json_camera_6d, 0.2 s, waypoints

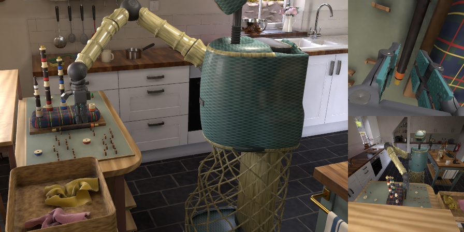R -441 12 1788, -1 93 37, -34 -35 87, 30. Base. Camera 741, 1 -93 -36
{"arm": {"position": [-0.441, 0.012, 1.788], "rotation": [-0.940, 0.119, -0.320, -0.341, -0.348, 0.873], "gripper": 0.030}, "base": [0.000, 0.000, 0.000]}

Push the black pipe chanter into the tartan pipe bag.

{"arm": {"position": [-0.442, 0.033, 1.796], "rotation": [-0.940, 0.118, -0.321, -0.342, -0.347, 0.873], "gripper": 0.030}, "base": [0.000, 0.000, 0.000]}
